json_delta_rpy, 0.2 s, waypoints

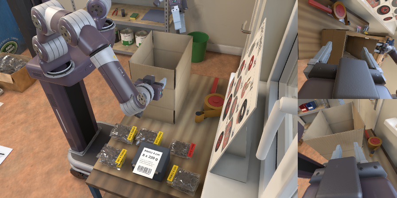R 478 -138 295, 1 94 -34, 100 -1 0, 40. L 478 168 356, 34 -54 -77, 2 -81 58, 94. Base. Camera 744 -815 896, -30 66 -69, 93 36 -6

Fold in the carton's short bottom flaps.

{"right": {"position": {"x": 0.4, "y": -0.5, "z": -0.3}}, "left": {"position": {"x": 0.9, "y": -11.7, "z": -4.3}, "rotation": {"roll": -2.4, "pitch": -0.5, "yaw": -1.0}}, "base": {"forward": 0.1, "left": 0.0, "turn_left": 0.0}}
